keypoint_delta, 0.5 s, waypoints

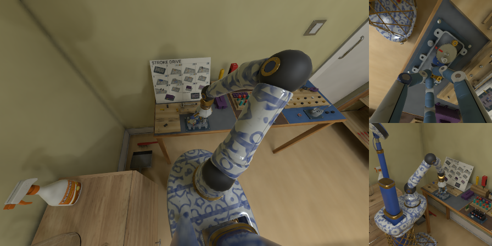R 111 671 455, -3 100 6, -15 -6 99, 6, tips 0 -6 145, 13 5 147, -12 5 146. Base. Head -14 57. Camera 728, 0 84 54, 100 0 0

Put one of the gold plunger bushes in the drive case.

R500511501499499505501500493t500501499i493498497m506499497 B500500500 E499500
